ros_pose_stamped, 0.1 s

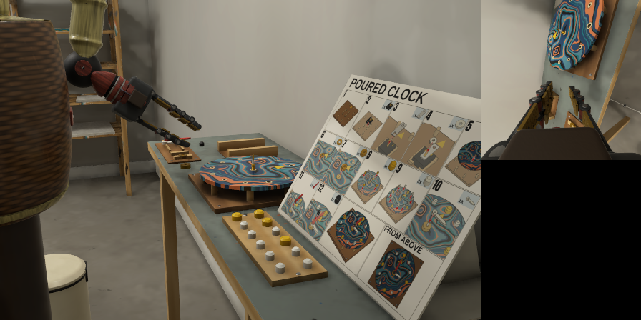R 461 137 105, 82 -7 -57, -57 -23 -79, 36. Base. Camera 200 -1029 369, 31 91 -27, 95 -32 -1
pose: {position: {x: 0.4611, y: 0.1374, z: 0.1051}, orientation: {x: -0.685, y: 0.564, z: -0.380, w: 0.262}}
gripper: {position: 0.0359}
base: {forward: 0.0000, left: 0.0000, turn_left: 0.000}

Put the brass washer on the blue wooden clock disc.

pose: {position: {x: 0.4632, y: 0.1506, z: 0.1064}, orientation: {x: -0.768, y: 0.484, z: -0.330, w: 0.259}}
base: {forward: 0.0000, left: 0.0001, turn_left: 0.000}
